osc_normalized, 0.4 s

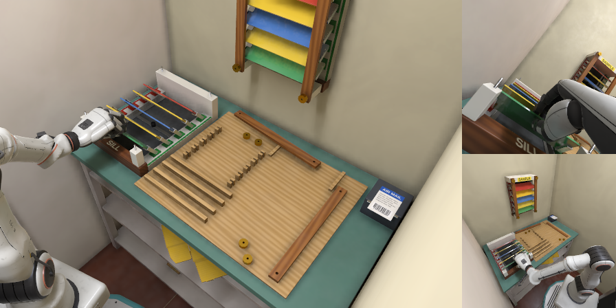R 631 151 96, 62 -16 -77, 75 -18 64, 0, tips 20 57 176, 33 77 178, 8 77 178, -14 61 79, -31 60 72. Base. Camera -129 -638 1034, 64 28 -72, 42 -91 2

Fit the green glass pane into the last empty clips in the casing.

[-0.005, -0.008, 0.050, 0.000, 0.000, 0.000, 1.00, 0.004, -0.041, 0.017, 0.004, 0.024, 0.010, 0.005, 0.025, 0.019, 0.000, 0.000, 0.000, 0.000, 0.000, 0.000, 0.000, 0.000, 0.000]
